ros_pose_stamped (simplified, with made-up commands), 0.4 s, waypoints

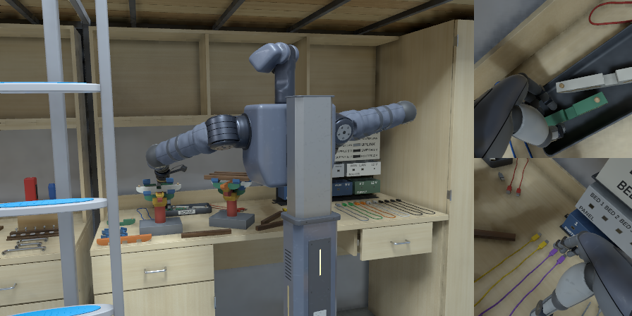R 383 -326 156, -18 20 -96, 96 26 -12, 96, tips 15 -12 123, 21 106 124, 4 106 125, -13 107 122, -28 104 102. L 681 299 37, -25 -3 -97, -96 13 25, 13, tips 15 -27 125, 15 -67 125, 7 -44 71, -10 -40 65, -22 -40 57. Base. Camera -1149 638 478, 93 -35 -11, -36 -93 -2
right_pose: {position: {x: 0.3832, y: -0.3257, z: 0.1563}, orientation: {x: -0.607, y: -0.783, z: -0.026, w: 0.135}}
right_gripper: {position: 0.0960}
right_thumb: {thumb_x: 0.0149, thumb_y: -0.0121, thumb_z: 0.1231}
right_index: {index_x: 0.0211, index_y: 0.1057, index_z: 0.1242}
right_middle: {middle_x: 0.0039, middle_y: 0.1063, middle_z: 0.1253}
right_ring: {ring_x: -0.0126, ring_y: 0.1067, ring_z: 0.1216}
right_little: {little_x: -0.0282, little_y: 0.1044, little_z: 0.1022}
left_pose: {position: {x: 0.6807, y: 0.2991, z: 0.0371}, orientation: {x: 0.655, y: -0.744, z: -0.073, w: 0.107}}
left_gripper: {position: 0.0132}
left_thumb: {thumb_x: 0.0152, thumb_y: -0.0272, thumb_z: 0.1246}
left_index: {index_x: 0.0148, index_y: -0.0668, index_z: 0.1254}
left_middle: {middle_x: 0.0065, middle_y: -0.0439, middle_z: 0.0707}
left_ring: {ring_x: -0.0095, ring_y: -0.0399, ring_z: 0.0646}
left_little: {little_x: -0.0219, little_y: -0.0399, little_z: 0.0573}
base: {forward: 0.0000, left: 0.0000, turn_left: 0.000}

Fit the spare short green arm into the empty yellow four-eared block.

right_pose: {position: {x: 0.3831, y: -0.3256, z: 0.1565}, orientation: {x: -0.607, y: -0.783, z: -0.026, w: 0.135}}
right_thumb: {thumb_x: 0.0149, thumb_y: -0.0120, thumb_z: 0.1231}
left_pose: {position: {x: 0.6737, y: 0.3183, z: 0.0835}, orientation: {x: 0.655, y: -0.746, z: -0.062, w: 0.108}}
left_gripper: {position: 0.0161}
left_thumb: {thumb_x: 0.0152, thumb_y: -0.0252, thumb_z: 0.1246}
left_index: {index_x: 0.0148, index_y: -0.0688, index_z: 0.1254}
left_middle: {middle_x: 0.0065, middle_y: -0.0439, middle_z: 0.0727}
left_ring: {ring_x: -0.0095, ring_y: -0.0396, ring_z: 0.0658}
left_little: {little_x: -0.0209, little_y: -0.0389, little_z: 0.0593}
